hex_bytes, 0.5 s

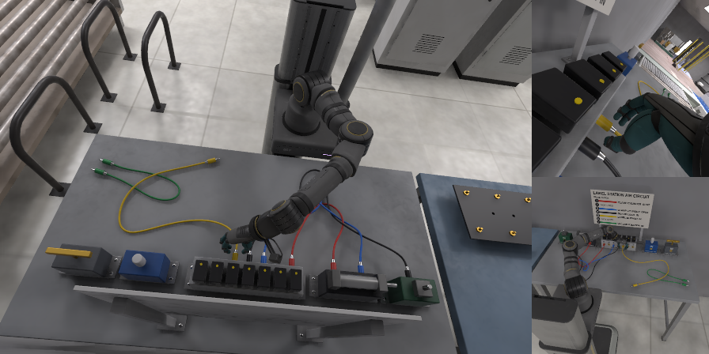R 2 764 221, -2 99 -14, -99 0 12, 29, tips 13 18 105, 20 60 105, 5 60 105. Base. Camera 825, 9 85 52, 99 -11 0

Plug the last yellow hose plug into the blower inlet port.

7A580A7C5800800800A3A800800800800800800800800800800800800
